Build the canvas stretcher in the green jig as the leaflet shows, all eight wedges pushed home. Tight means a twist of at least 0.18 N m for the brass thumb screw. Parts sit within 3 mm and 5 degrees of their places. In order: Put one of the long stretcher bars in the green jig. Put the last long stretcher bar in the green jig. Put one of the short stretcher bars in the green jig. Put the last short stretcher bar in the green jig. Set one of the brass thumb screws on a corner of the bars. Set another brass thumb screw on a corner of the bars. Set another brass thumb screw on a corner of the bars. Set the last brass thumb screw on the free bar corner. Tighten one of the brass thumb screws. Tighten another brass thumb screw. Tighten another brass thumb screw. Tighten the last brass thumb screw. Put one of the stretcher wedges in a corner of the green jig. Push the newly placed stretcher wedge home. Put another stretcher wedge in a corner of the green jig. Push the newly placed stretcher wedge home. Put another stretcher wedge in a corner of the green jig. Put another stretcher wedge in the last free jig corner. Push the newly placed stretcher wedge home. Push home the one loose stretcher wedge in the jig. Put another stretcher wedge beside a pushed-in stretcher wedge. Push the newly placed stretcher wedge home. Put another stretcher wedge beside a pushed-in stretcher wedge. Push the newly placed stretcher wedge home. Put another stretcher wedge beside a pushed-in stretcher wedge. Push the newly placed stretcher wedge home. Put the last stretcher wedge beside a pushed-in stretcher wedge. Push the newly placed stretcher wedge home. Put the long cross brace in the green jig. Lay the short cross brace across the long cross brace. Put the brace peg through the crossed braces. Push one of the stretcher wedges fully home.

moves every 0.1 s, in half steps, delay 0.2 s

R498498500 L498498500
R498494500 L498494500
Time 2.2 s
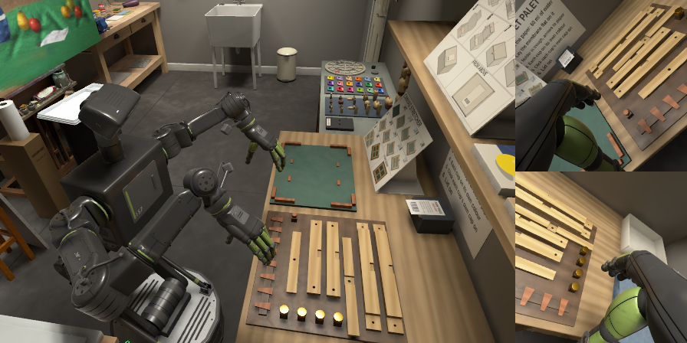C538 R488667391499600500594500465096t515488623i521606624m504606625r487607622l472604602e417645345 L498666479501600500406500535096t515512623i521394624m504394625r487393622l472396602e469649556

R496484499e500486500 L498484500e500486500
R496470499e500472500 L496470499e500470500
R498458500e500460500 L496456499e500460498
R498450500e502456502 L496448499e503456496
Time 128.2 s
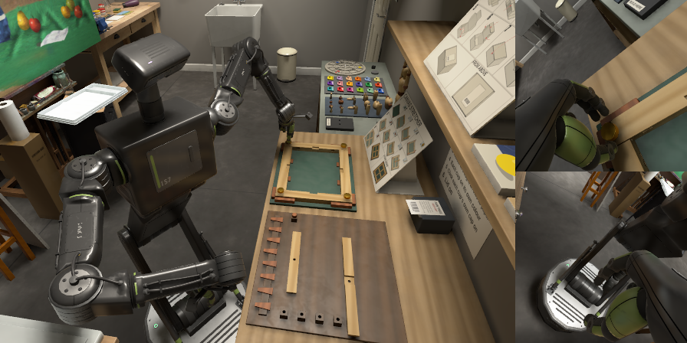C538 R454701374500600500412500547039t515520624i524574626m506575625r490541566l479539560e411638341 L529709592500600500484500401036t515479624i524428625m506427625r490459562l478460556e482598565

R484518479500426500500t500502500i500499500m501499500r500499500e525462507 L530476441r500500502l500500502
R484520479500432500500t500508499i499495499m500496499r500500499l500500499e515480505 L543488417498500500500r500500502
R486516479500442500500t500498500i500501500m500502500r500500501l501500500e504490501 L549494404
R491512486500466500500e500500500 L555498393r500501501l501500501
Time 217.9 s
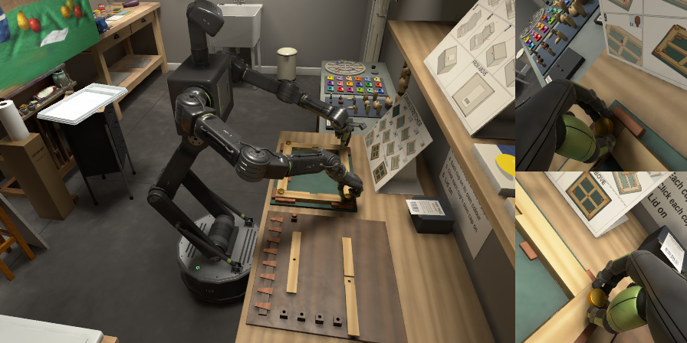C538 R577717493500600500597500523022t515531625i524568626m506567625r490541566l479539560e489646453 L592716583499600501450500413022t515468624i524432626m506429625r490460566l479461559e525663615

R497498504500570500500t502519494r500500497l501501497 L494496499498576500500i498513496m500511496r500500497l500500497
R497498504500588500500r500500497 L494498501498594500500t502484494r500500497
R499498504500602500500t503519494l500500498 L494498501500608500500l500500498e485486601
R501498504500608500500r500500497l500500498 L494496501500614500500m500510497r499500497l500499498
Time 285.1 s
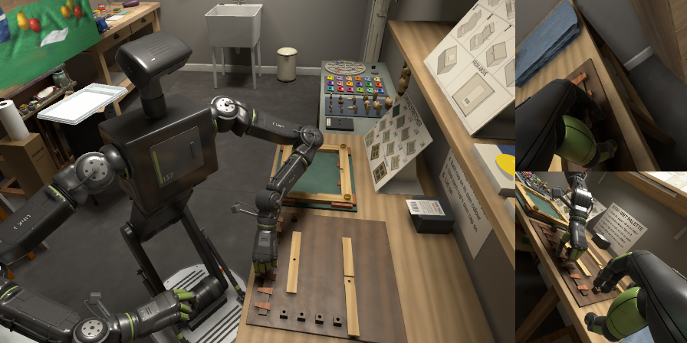C538 R447692362540586531570449551036t515522624i524572625m506572625r490540566l478539559e345645356 L495722416501600500513500599018t515476624i515430625m506457575r490460566l478461559e537660504

L509478508
L526478511
L546484515500502500500
L557492519
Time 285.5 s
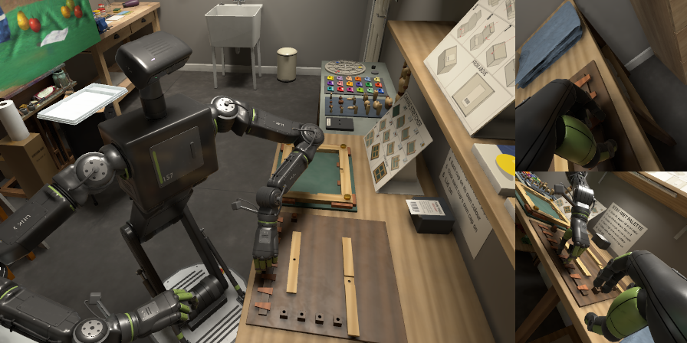C538 R447692362540586531570449551036t515522624i524572625m506572625r490540566l478539559e345645356 L498718417502600500513500599018t515476624i515430625m506457575r490460566l478461559e538657506

L549506520500502500500
L534520515
L519524508
L507518503
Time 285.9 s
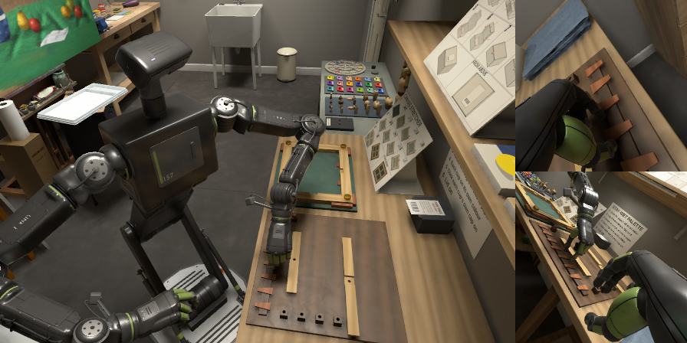C538 R447692362540586531570449551036t515522624i524572625m506572625r490540566l478539559e345645356 L508720420501600500515500599018t515476624i515430625m506457575r490460566l478461559e539653512

L500512500
L500510502
L500506502
hold
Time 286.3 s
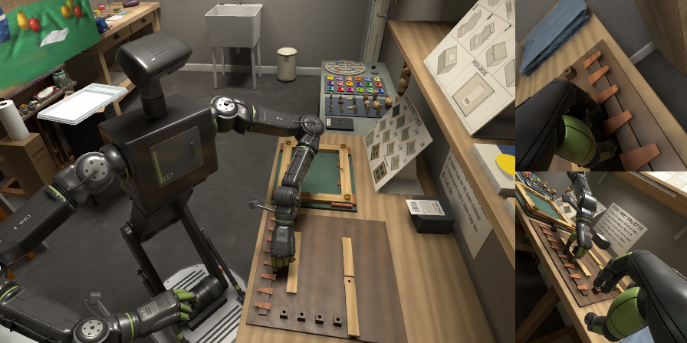C538 R447692362540586531570449551036t515522624i524572625m506572625r490540566l478539559e345645356 L509723420501600500515500599018t515476624i515430625m506457575r490460566l478461559e539654512

hold
L500502502
L500504502
Lt500499500
L500504502
Li499499501
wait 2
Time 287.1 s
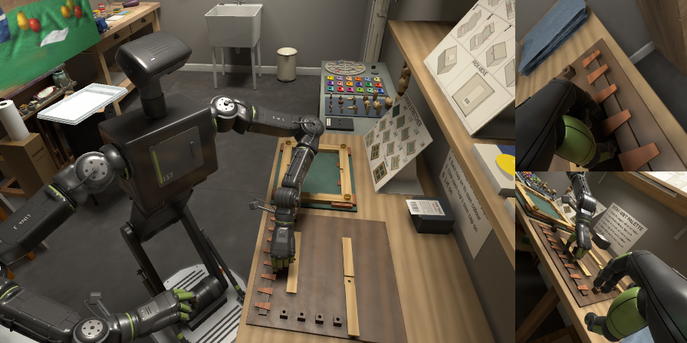C538 R447692362540586531570449551036t515522624i524572625m506572625r490540566l478539559e345645356 L509723420501600500515500599018t515477625i515432626m506457575r490460566l478461559e539654512

L500498502
L500494502500500500500
L498494502
hold
Li500500499
L498498502
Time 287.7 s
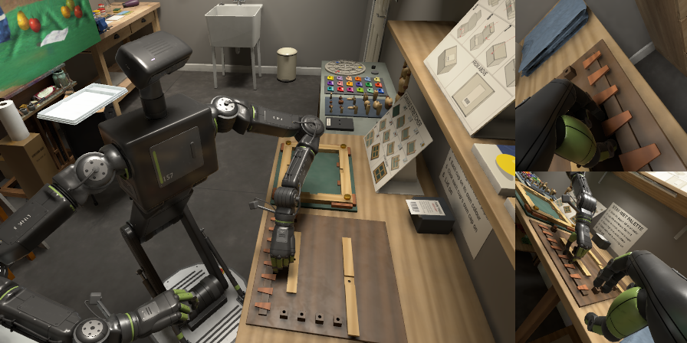C538 R447692362540586531570449551036t515522624i524572625m506572625r490540566l478539559e345645356 L509723420501600500515500599018t515476625i515430626m506457575r490460566l478461559e539654512

hold
hold
hold
hold
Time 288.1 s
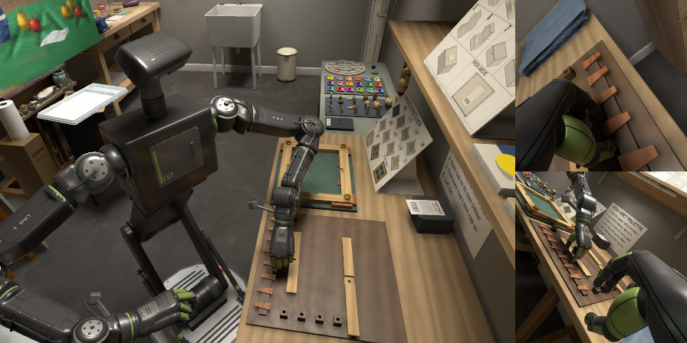C538 R447692362540586531570449551036t515522624i524572625m506572625r490540566l478539559e345645356 L508723420501600500515500599018t515476625i515430625m506456575r490460566l478461559e539654512

L502498502
hold
L502500502
hold
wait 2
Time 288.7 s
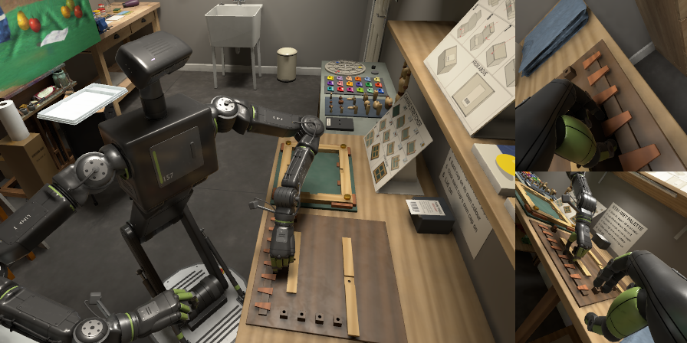C538 R447692362540586531570449551036t515522624i524572625m506572625r490540566l478539559e345645356 L509723420501600500515500599018t515476625i515430625m506456575r490460566l478461559e539654512

L497496504
L495496503
hold
hold
hold
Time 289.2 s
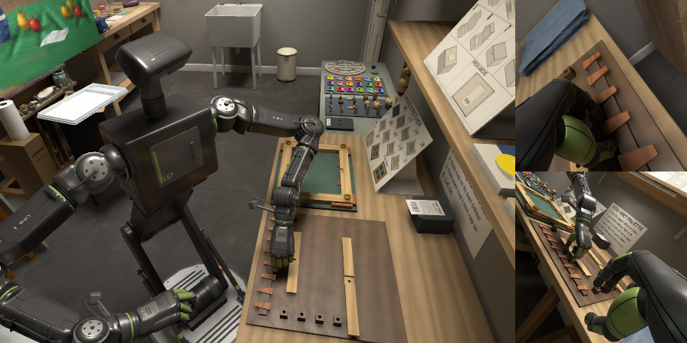C538 R447692362540586531570449551036t515522624i524572625m506572625r490540566l478539559e345645356 L508723420501600500515500599018t515476625i515430625m506456575r490460566l478461559e539654512

Lt500495500i500504500
hold
Lt500495500i500504500
Lt500495500i500504500
Lt500496500i500504500
Lt500498500i500505500
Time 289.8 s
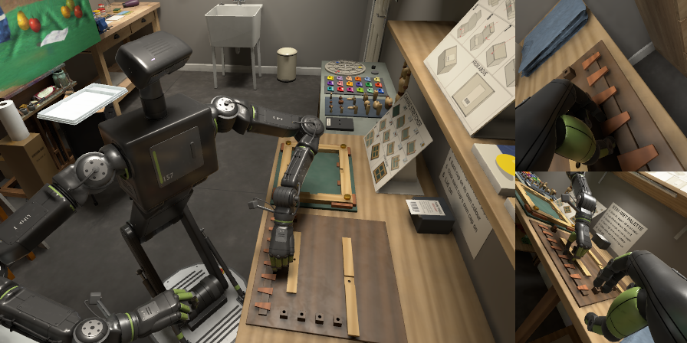C538 R447692362540586531570449551036t515522624i524572625m506572625r490540566l478539559e345645356 L508723420501600500515500599011t515471625i515434625m506457575r490460566l478461559e539654512

Lt501496499i501504499m500500499r500500499
Lm500500497r500500497l501499498
Lt501493498i501505498
Li500505499m500500497r500500497l501500497
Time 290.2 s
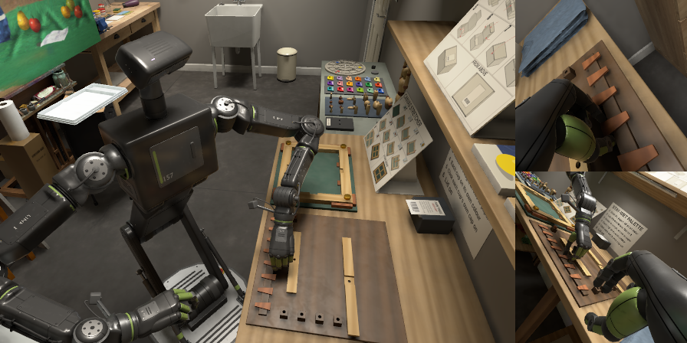C538 R447692362540586531570449551036t515522624i524572625m506572625r490540566l478539559e345645356 L508723420501600500515500599009t515470625i515435626m506457574r490460566l478461559e539654512

Lm500500497r500500497l500500498
hold
hold
hold
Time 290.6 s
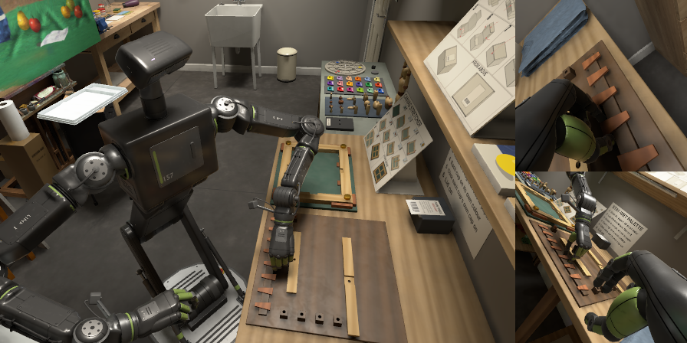C538 R447692362540586531570449551036t515522624i524572625m506572625r490540566l478539559e345645356 L508723420501600500515500599008t515469624i515435626m506456570r490460562l479460556e539654512

L500496502t500495499i501506499m500500499r500499499l500500499
L500492502
L500488502
L500486502
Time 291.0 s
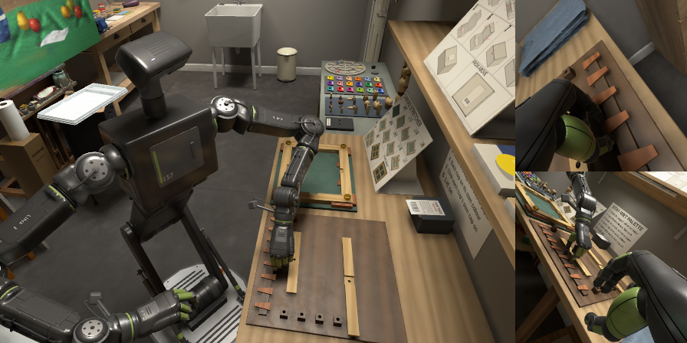C538 R447692362540586531570449551036t515522624i524572625m506572625r490540566l478539559e345645356 L508722420501600500515500599008t515469624i515435626m506456569r490459561l479460555e539654512

L498488502
hold
hold
hold
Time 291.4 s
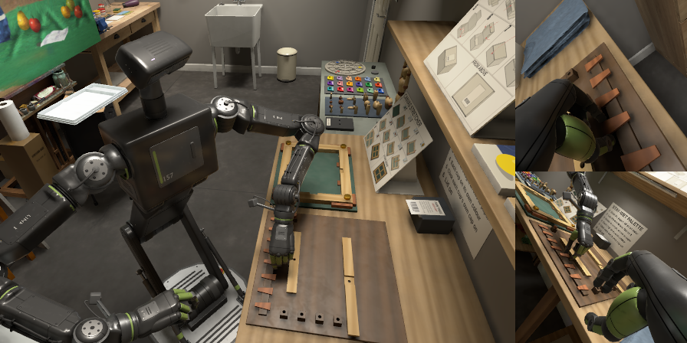C538 R447692362540586531570449551036t515522624i524572625m506572625r490540566l478539559e345645356 L508720420501600500515500599008t515469625i515435626m506456569r490459561l478460555e539653512

L518484499
L539470497500498498500
L559458501
L567456513498496498500e505456525
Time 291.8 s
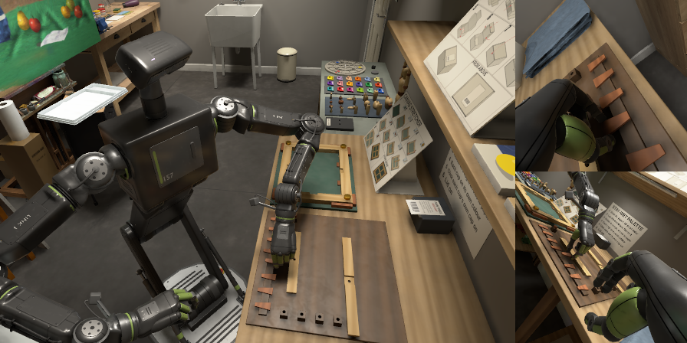C538 R447692362540586531570449551036t515522624i524572625m506572625r490540566l478539559e345645356 L512717420502600500515500599008t515469625i515435626m506456569r490459561l478460555e539651513

L567466545498496498500
L561482583500494498500
L555492606500494498500
L549498613498492498500
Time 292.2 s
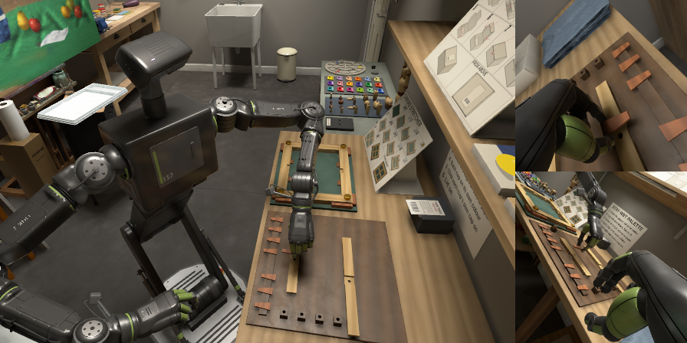C538 R447692362540586531570449551036t515522624i524572625m506572625r490540566l478539559e345645356 L526710429504600500511500599008t515469625i515435626m506456569r490459561l478460555e538642525

L545500617498492498500
L538500617500492498500
L530498618500494498500
L522498618498494498500
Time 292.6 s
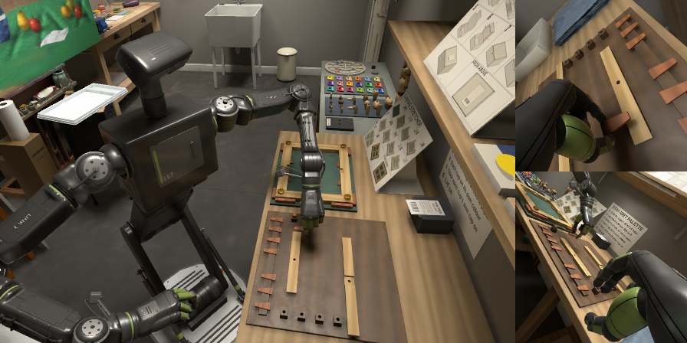C538 R447692362540586531570449551036t515522624i524572625m506572625r490540566l478539559e345645356 L536710454505600499506501600008t515469625i515435626m506456569r490459561l478460555e528634547

L511498622498492498500
L501498622501492496500e418462568
L491500622501494496500
L485498621500494498500
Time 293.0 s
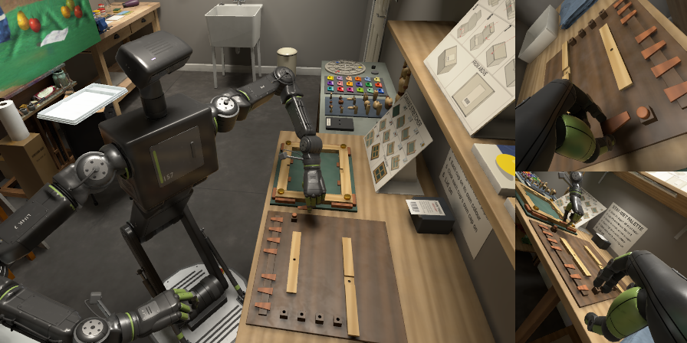C538 R447692362540586531570449551036t515522624i524572625m506572625r490540566l478539559e345645356 L539710481508600499500501600008t515469625i515435626m506456569r490459561l478460555e511625564

L483498619500494498500
L481502608498496498500
L483516590
L487530569500498500500
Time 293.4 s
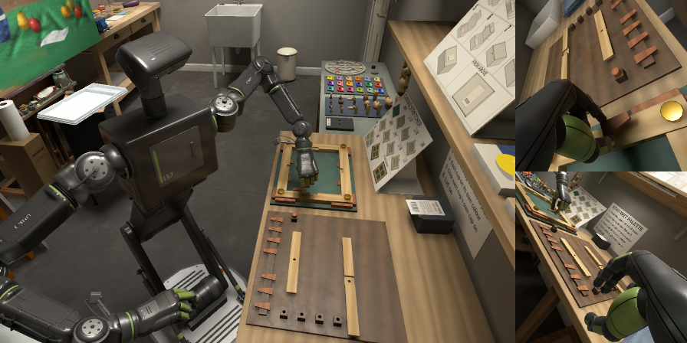C538 R447692362540586531570449551036t515522624i524572625m506572625r490540566l478539559e345645356 L535710506509600498496502600008t515469625i515435626m506456569r490459561l478460555e490621575

L494540540
L499542516
L502530502
L500516498
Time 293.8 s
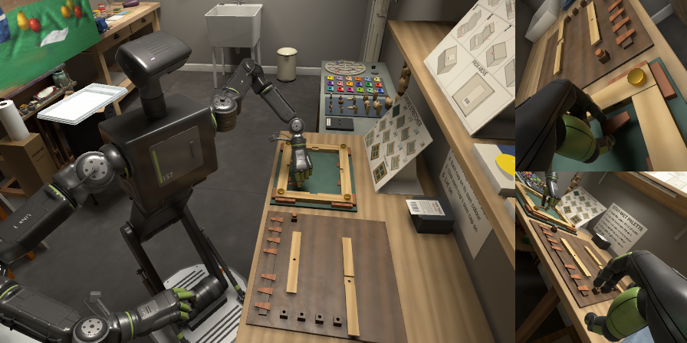C538 R447692362540586531570449551036t515522624i524572625m506572625r490540566l478539559e345645356 L533718516509600497495503600008t515469625i515435626m506456569r490459561l478460555e484626577

L500506498
hold
hold
hold
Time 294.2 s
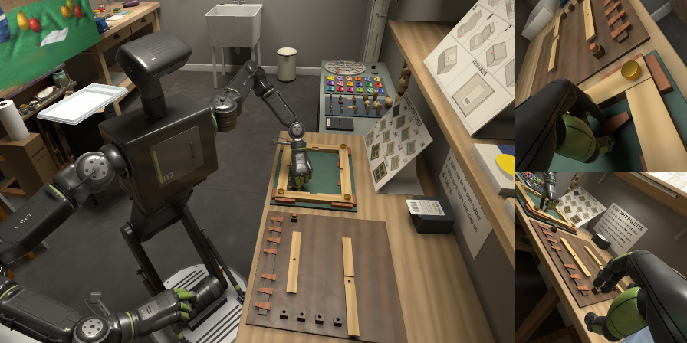C538 R447692362540586531570449551036t515522624i524572625m506572625r490540566l478539559e345645356 L534721516509600498495503600008t515469625i515435626m506456569r490459561l478460555e486627576

hold
hold
L500498498
hold
L500498498
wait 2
L494504497
L491508494500498500500
L491508496
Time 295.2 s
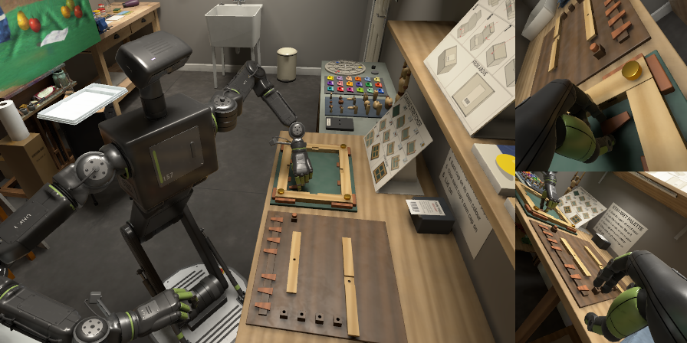C538 R447692362540586531570449551036t515522624i524572625m506572625r490540566l478539559e345645356 L533721515509600498495503600008t515469625i515435626m506456569r490459561l478460555e486627576

L494504499
hold
hold
hold
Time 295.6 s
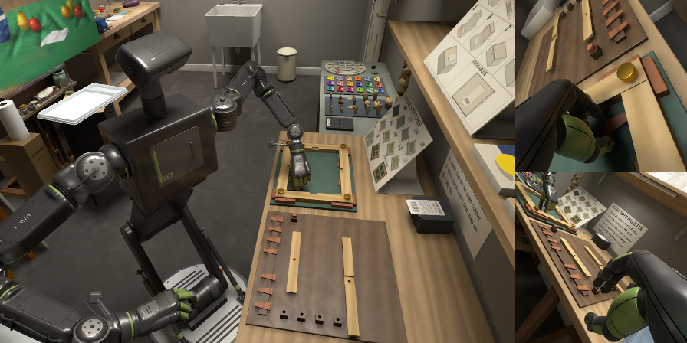C538 R447692362540586531570449551036t515522624i524572625m506572625r490540566l478539559e345645356 L532722515509600498494503600008t514469624i515435626m506456569r490459561l478460555e486627576

L496500499
L494500501
L492500500
L492500500t503495499
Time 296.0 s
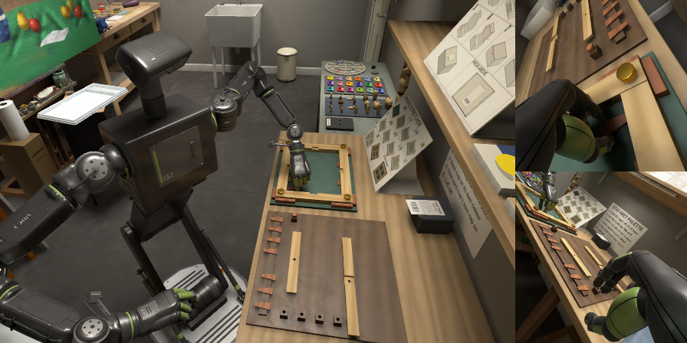C538 R447692362540586531570449551036t515522624i524572625m506572625r490540566l478539559e345645356 L532722515509600498494503600008t513469624i515435626m506456569r490459561l478460555e485627576

L492500500
L492500500
L489500502
L491500502
